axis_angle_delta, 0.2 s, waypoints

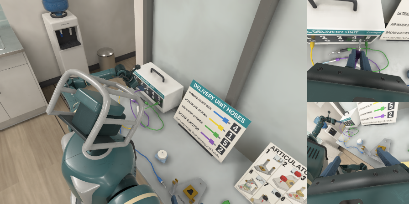R 254 -249 250, 35 85 -41, 76 -51 -41, 110. L 447 485 195, 62 -6 -79, -12 -99 -1, 14. Base. Camera -26 -436 1035, 38 63 -68, 87 -50 3

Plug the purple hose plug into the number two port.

right position: 0.0 0.0 0.0
left position: -0.3 4.1 -1.8; rotation: 0.04 0.06 1.00 7.0; gripper: 0.0
base: 0.0 0.0 0.0
